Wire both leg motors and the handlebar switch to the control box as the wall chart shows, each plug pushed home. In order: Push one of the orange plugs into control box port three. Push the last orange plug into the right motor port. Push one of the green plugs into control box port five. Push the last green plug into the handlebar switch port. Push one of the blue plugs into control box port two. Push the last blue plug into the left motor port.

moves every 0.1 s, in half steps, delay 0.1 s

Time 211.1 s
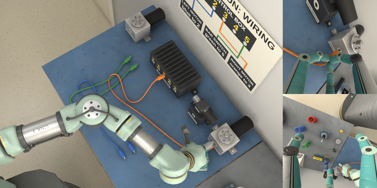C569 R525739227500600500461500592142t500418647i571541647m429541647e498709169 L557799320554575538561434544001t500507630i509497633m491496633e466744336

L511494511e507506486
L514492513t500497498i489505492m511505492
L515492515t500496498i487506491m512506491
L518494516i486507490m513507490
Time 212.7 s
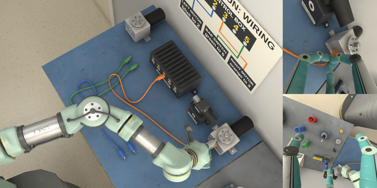C569 R525739227500600500461500592142t500418647i571541647m429541647e498709169 L559799322554575538561434544001t500506631i509497634m491496634e467744335

Lm515507488
Lt500495496i487506489m513506489
L493496499t500501499i494501494m506502494
L492496497t500508501i503496497m497497497
Lt500510502i506494499m494495499
L489488496i507494500m494494499
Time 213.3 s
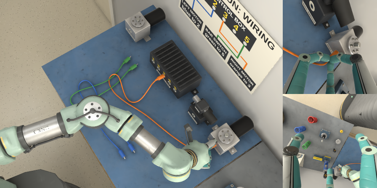C569 R525739227500600500461500592142t500418647i571541647m429541647e498709169 L559799322554575538561434544002t500509630i509497633m491497633e467744335

L489478496m495496501
L475464507498500501500i502499500
L448452526
L422452551
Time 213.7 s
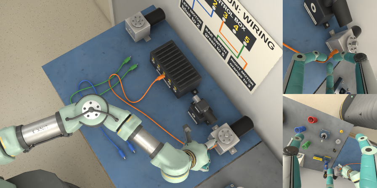C569 R525739227500600500461500592142t500418647i571541647m429541647e498709169 L557796321554575538561434544018t500517633i515491632m485491632e466742336

L405462573
L399476589499498503500m501500500
L398484598
L399490600
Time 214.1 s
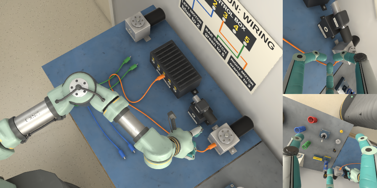C569 R525739227500600500461500592142t500418647i571541647m429541647e498709169 L543790331554576537561435544019t500517633i515491632m485491633e457734352

L401492599499500503500
L401496599
L402496601
L401496603499498503500
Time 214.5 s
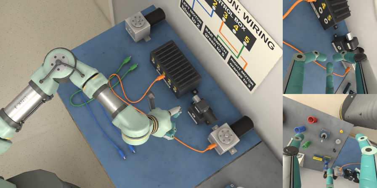C569 R525739227500600500461500592142t500418647i571541647m429541647e498709169 L527789347553576537562436545018t500517633i515491632m486491633e442732369

L402496603
L402498601
L404498600
L402498601499500503500e379512552
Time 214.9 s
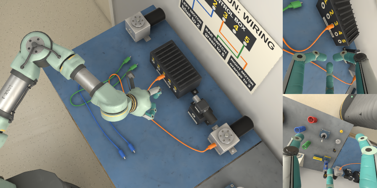C569 R525739227500600500461500592142t500418647i571541647m429541647e498709169 L511789364552577537562436545018t500517633i515491632m486491633e423734382

L404500600e377512544
L404502600
L406506601498498501500
L409512602
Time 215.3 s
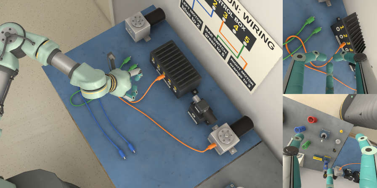C569 R525739227500600500461500592142t500418647i571541647m429541647e498709169 L495789381551578537563437546018t500517633i515491632m486491633e401736391

L414520600499498503500
L432530586
L458540564499500503500
L482538540
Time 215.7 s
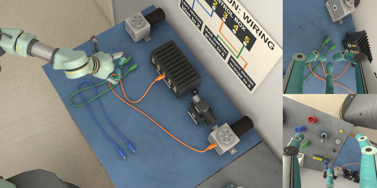C569 R525739227500600500461500592142t500418647i571541647m429541647e498709169 L480792398550579536563438547018t500517633i515491632m486491633e383742394

L496528521
L501514508
hold
hold
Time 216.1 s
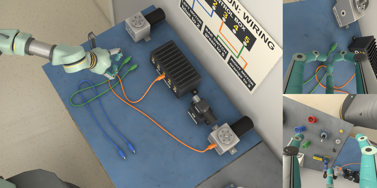C569 R525739227500600500461500592142t500418647i571541647m429541647e498709169 L478798404549579536564439547018t500517633i515491632m486491633e380745394

hold
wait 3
L500496496
hold
L502496495
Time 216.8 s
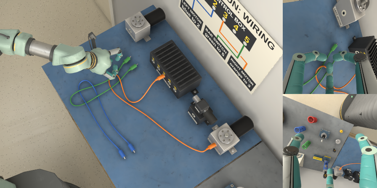C569 R525739227500600500461500592142t500418647i571541647m429541647e498709169 L478798404549579536564439547018t500517633i515491632m486491633e380745394

hold
hold
hold
L505502502
L514508507
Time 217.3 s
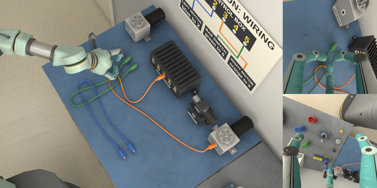C569 R525739227500600500461500592142t500418647i571541647m429541647e498709169 L479798403549579536564439547018t500517633i515491632m486491633e380745394

L526518515
L533526521
L530534520502502499500e539506499
L526534515
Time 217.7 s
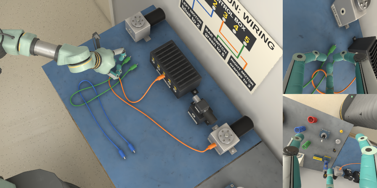C569 R525739227500600500461500592142t500418647i571541647m429541647e498709169 L482801405549579536564439547018t500517633i515491632m486491633e384745394

L515528509
L506518504t500496500i497502500m503503500
L501508502t500495500i496502500m504503500
L498504501t500495500i496502500m504503500
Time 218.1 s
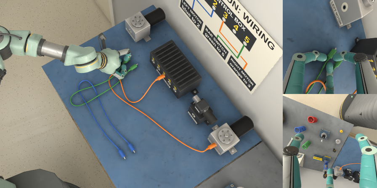C569 R525739227500600500461500592142t500418647i571541647m429541647e498709169 L486806408550579536564438546017t500516633i515491632m486491633e388746394

L499502498t500495500i496502500m504503500
L499502498t500501500i496503500m504503500
Li496503500m505503500
L497504499i496503500m500500499
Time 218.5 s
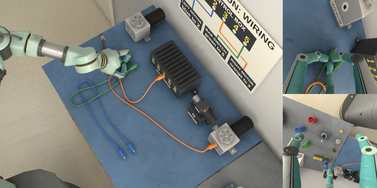C569 R525739227500600500461500592142t500418647i571541647m429541647e498709169 L486807408550578536564438546007t500512633i510494633m490495633e388747394

Lt500496498i496502497m505502496
Lt500494497i494502495m506502495
Lt500495498i496502496m506502496
Li495502496
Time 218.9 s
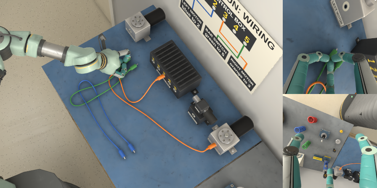C569 R525739227500600500461500592142t500418647i571541647m429541647e498709169 L486807408550578536564438546006t500512631i509495633m490496633e388747394

Lt500496498m507503495
Li493503495
L497496499t500496498i493504494m508504494
L499482498t500497499i492504494m508503494
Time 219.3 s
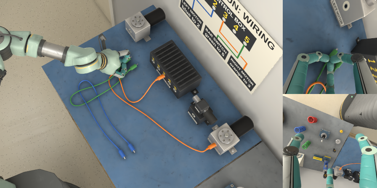C569 R525739227500600500461500592142t500418647i571541647m429541647e498709169 L486808408550579536564438546003t500509629i509496632m491497632e388747394

L501460497502500499500t500497500i491503494m509503494
L502436495i492503494
L512424477501502497500i491503494
L529424451501504497500
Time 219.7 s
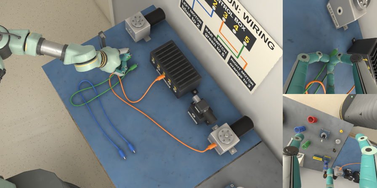C569 R525739227500600500461500592142t500418647i571541647m429541647e498709169 L486801408550578537564438546002t500507630i509496632m491497632e387745394

L549440422501506497500
L564460405i491504494m510504494e577466487
L569476397502504499500
L570490394502504499500
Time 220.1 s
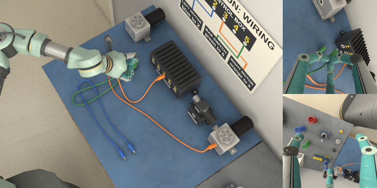C569 R525739227500600500461500592142t500418647i571541647m429541647e498709169 L495792396552577536564437544002t500507630i509496633m491497633e394741393

L572494393501506497500
L573500395501506497500t500497498i490504493m510504493
L576506402501506497500
L579516414501506497500
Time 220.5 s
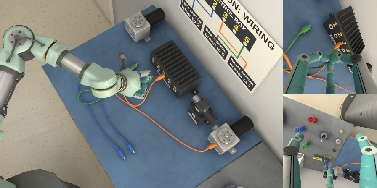C569 R525739227500600500461500592142t500418647i571541647m429541647e498709169 L507792378554577535565436541001t500507630i509497633m491497633e410737389

L575528435
L562534467501504497500
L544532492e542518480
L524522505501502497500e518518492
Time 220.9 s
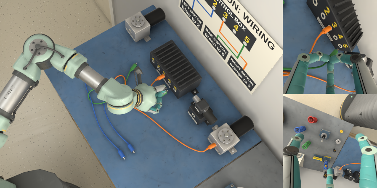C569 R525739227500600500461500592142t500418647i571541647m429541647e498709169 L520797368555576534565435539001t500507630i509497633m491497633e425739382

L511510506e509510496
Le506508498
hold
hold
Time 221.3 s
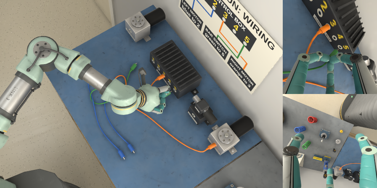C569 R525739227500600500461500592142t500418647i571541647m429541647e498709169 L522799369556575534565434538001t500507630i509497633m491497633e427741381

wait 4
L496498502
hold
hold
hold
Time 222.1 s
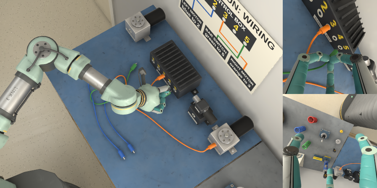C569 R525739227500600500461500592142t500418647i571541647m429541647e498709169 L522799369556575534565434538001t500507630i509497633m491497633e427741381

L497498499
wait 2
L501498497
L506498498500498500500
L507498497500496500500
L507496497500494500500
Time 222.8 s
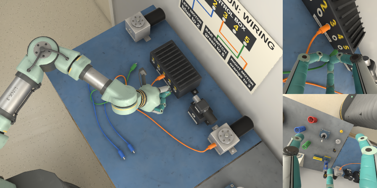C569 R525739227500600500461500592142t500418647i571541647m429541647e498709169 L522799369556575534565434539001t500507630i509497633m491497633e427741381

L506496499
L507496501
L509496505
L509498507
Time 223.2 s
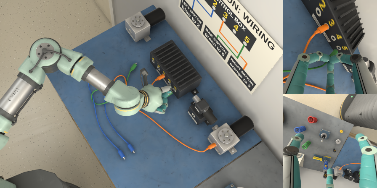C569 R525739227500600500461500592142t500418647i571541647m429541647e498709169 L524799369555576535564434540001t500507630i509497633m491497633e429741380

L510496509
L511496511
L514494512t500496499
L516494513t500496498i489505492m512505491
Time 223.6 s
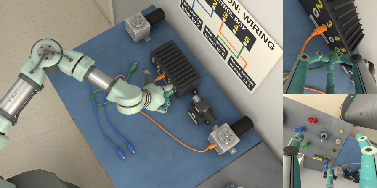C569 R525739227500600500461500592142t500418647i571541647m429541647e498709169 L526799370555576535564435540001t500507630i509496633m492496633e430741380

L517494514t500495497i488506490m513506490
L520494516i487507490m513508490
L517494514
L513494510
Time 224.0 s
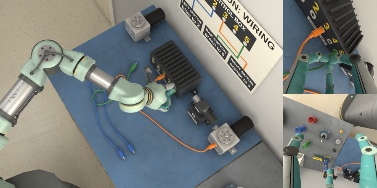C569 R525739227500600500461500592142t500418647i571541647m429541647e498709169 L527799372555576535564435541001t500505629i509494633m492495633e431742379

L502494504
L495496498
L489496496
L486496493
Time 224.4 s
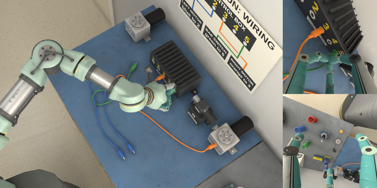C569 R525739227500600500461500592142t500418647i571541647m429541647e498709169 L527799372555576535564435540001t500505629i509495633m492495633e431742379

hold
Lt500497499i490505493m510505493
Lt500496498i489505492m512505491
Lt500494497i488505490m513505490
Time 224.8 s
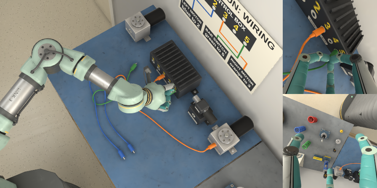C569 R525739227500600500461500592142t500418647i571541647m429541647e498709169 L526799371555575535564434540001t500507631i509497634m492497634e430742380

Lt500493496i486506489m514506489
hold
Lt500495497i488505490m512505490
L494496496t500501499i495501494m505501494
Lt500508501i503496498m497496498
L491496495t500510502i506494499m494494499
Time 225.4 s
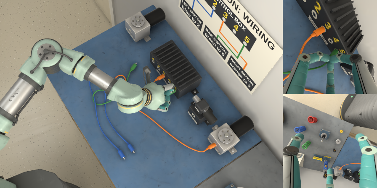C569 R525739227500600500461500592142t500418647i571541647m429541647e498709169 L526799371555575535564434540001t500508630i509497633m492497633e430742380

L491488495i507494500m493493500
L489478494i505497501m495496501
L474460500498496501500
L444446511498490501500
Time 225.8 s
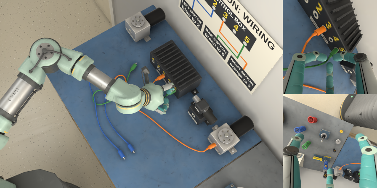C569 R525739227500600500461500592142t500418647i571541647m429541647e498709169 L525797370555575535564434540018t500517633i515491632m485491632e430741380

L413446526498484501500
L390458547499480503500m500501500e419466535
L381476562497480503500
L377490572497478503500
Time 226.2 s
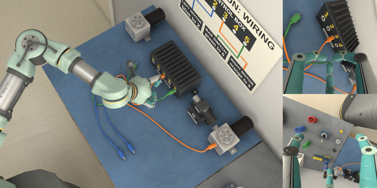C569 R525739227500600500461500592142t500418647i571541647m429541647e498709169 L511789375552576539560435546019t500517633i515491632m485491633e420735384

L382502574497478503500
L391516575497478503500
L415532567497478503500
L448548552497480503500
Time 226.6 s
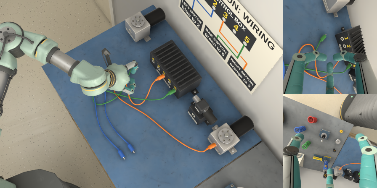C569 R525739227500600500461500592142t500418647i571541647m429541647e498709169 L491790388545578544555437555018t500517633i515491632m485492632e403735390

L479548533497484503500
L496536517499488503500
hold
L501504502
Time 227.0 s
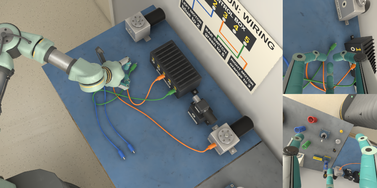C569 R525739227500600500461500592142t500418647i571541647m429541647e498709169 L487798394540579546551439561018t500517633i515491632m485492632e398740392

hold
hold
hold
hold
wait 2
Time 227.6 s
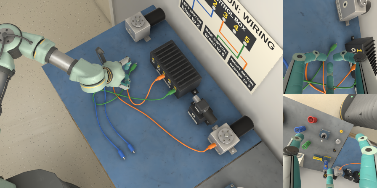C569 R525739227500600500461500592142t500418647i571541647m429541647e498709169 L487798394540579547550439561018t500517633i515491632m485492632e399740392

L498496496
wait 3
L504502505
L512508512
L520520522
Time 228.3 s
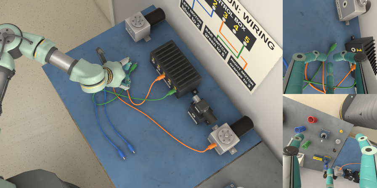C569 R525739227500600500461500592142t500418647i571541647m429541647e498709169 L488799394540579547550439561018t500517633i515491632m485492632e399740392

L524526527
L522534525
L516534522e516512497
L510528513e516512497
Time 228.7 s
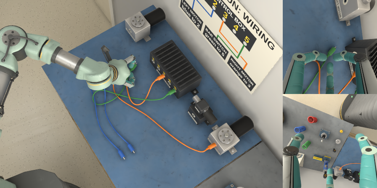C569 R525739227500600500461500592142t500418647i571541647m429541647e498709169 L492804398539579547551439561018t500517633i515491632m485492632e402742391

L505518507t500496500i497502500m504502500
L501508502t500495500i496502500
L499504498t500495500i496502500m504502500
L497502499t500495500i496502500m504502500
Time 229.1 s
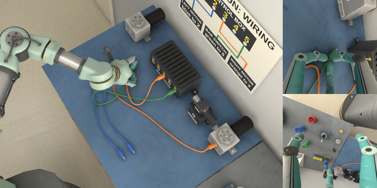C569 R525739227500600500461500592142t500418647i571541647m429541647e498709169 L493807400540579547551439561012t500513633i513493632m488493633e403744391

L497504499t500501500i496502500m504502500
L497504499i496503500m504502500
Li496503500m500500499
Lt500498499i498501498m502501498
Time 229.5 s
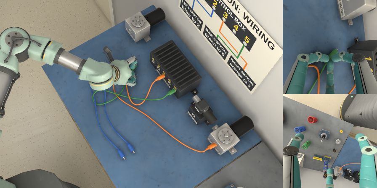C569 R525739227500600500461500592142t500418647i571541647m429541647e498709169 L493807400540579547550438561007t500514633i509495633m491495633e403744391

Lt500495497i495503495m506503495
Li495503495m507503496
Lt500494497i494503495m508503495
Li493504495m508504495
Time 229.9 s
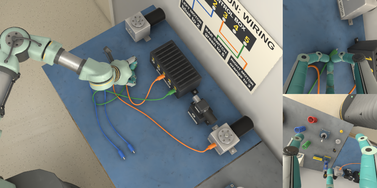C569 R525739227500600500461500592142t500418647i571541647m429541647e498709169 L493807400540579547550438561006t500512631i509495633m491496632e403744391

Lt500495498i492504494m508504494
L497494499i491504494m509504494
L499480498t500497499i491503493
L503460497500502500500t500498500i491503494
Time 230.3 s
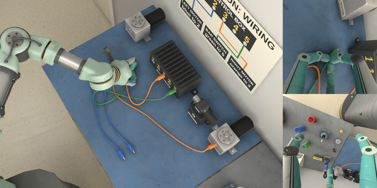C569 R525739227500600500461500592142t500418647i571541647m429541647e498709169 L493807400539579547551439561002t500508629i509497632m491497632e404744391

L505434491501506497500
L518424471501508497500
L535426439502512499500t500498499
L557442410502514499500e570464475
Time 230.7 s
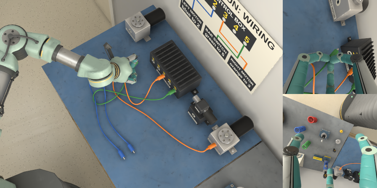C569 R525739227500600500461500592142t500418647i571541647m429541647e498709169 L495798397542578546552438559002t500508630i509497633m491497632e403741391

L567462393502514499500e585466466
L573478386502514499500
L573490382502514499500
L574492383501514497500
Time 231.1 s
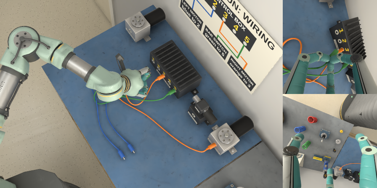C569 R525739227500600500461500592142t500418647i571541647m429541647e498709169 L506792380545578543556437554002t500508630i509497633m491497632e415735386

L572496384501514497500
L575498385501514497500
L575502385501514497500
L579508390501514497500
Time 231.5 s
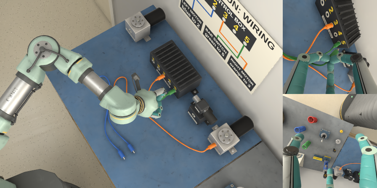C569 R525739227500600500461500592142t500418647i571541647m429541647e498709169 L519792361550577540560436549002t500508630i509497633m491497632e431734378

L581514400501516497500
L577524426501516497500
L565532459501514497500
L546532487501510497500
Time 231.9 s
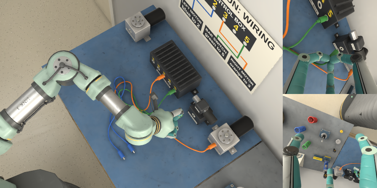C569 R525739227500600500461500592142t500418647i571541647m429541647e498709169 L533795345554576536563435543002t500508630i509497633m491497632e445736367

L528524503501508497500
L511512506
hold
hold
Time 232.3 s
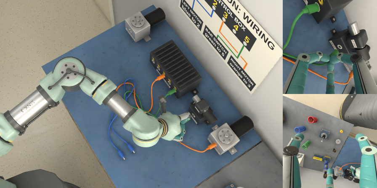C569 R525739227500600500461500592142t500418647i571541647m429541647e498709169 L538799345556576534565435540002t500508630i509497633m491497632e449741364

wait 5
L496498502
hold
hold
L501498502498496501500
L503498501499494503500
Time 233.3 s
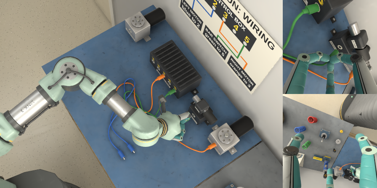C569 R525739227500600500461500592142t500418647i571541647m429541647e498709169 L538799345556576534564435540002t500508630i509497633m491497632e448741365

L506498504499494503500
L508498503
L509498507500498500500
L509498507
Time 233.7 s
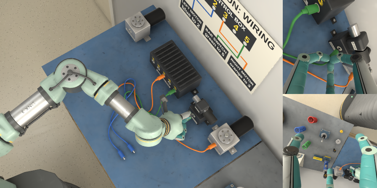C569 R525739227500600500461500592142t500418647i571541647m429541647e498709169 L540799346554577535564436542002t500508630i509497633m491497632e450741363

L508496509
L511494511
L514492512t500497499i490504493m510504493
L517492514i489505492m511505492
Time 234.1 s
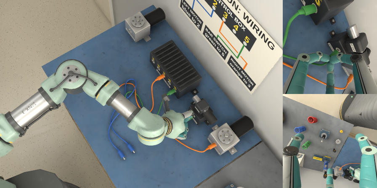C569 R525739227500600500461500592142t500418647i571541647m429541647e498709169 L541799346553577535564436542002t500507629i509496633m492496632e450742362

L518494516t500496498i488506491m512506491
L518494516i487507490m513507491
L515494515
hold
